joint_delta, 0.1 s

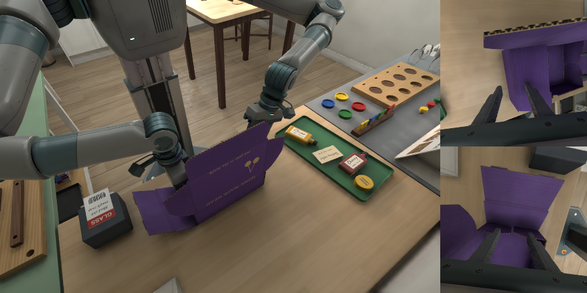R joints 66 35 -89 112 -113 86 -13, 508 -138 85, 0 0 -100, -100 -1 0, 65. L joints 66 46 -89 116 -106 64 -110, 499 136 103, 0 -33 -94, 0 -94 33, 55. Torso joints 817. Base. Camera 877 -192 674, -58 32 -75, 53 85 -5

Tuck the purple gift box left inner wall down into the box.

R493499496491492492495501 L488449486477461511537501
